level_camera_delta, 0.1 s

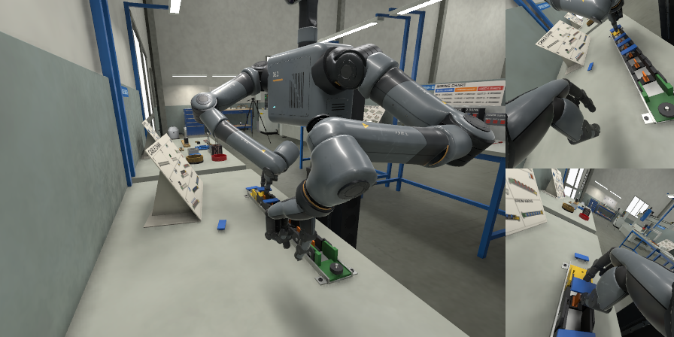R 41 340 929, -21 96 18, -7 -20 98, 10, tips 15 27 123, 25 61 124, 6 45 64, -14 43 56. L 68 290 436, -3 100 3, 62 4 -78, 12, tips 17 -26 123, 25 -66 125, 6 -44 75, -13 -40 67. Base. Camera 410, -1 27 96, 100 3 0

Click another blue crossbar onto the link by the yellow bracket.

R499504502500500499490t504518495i499484494m500500500r500500500 L498500502500500500501t500500500i500500500m500500500r500501499 B500500500
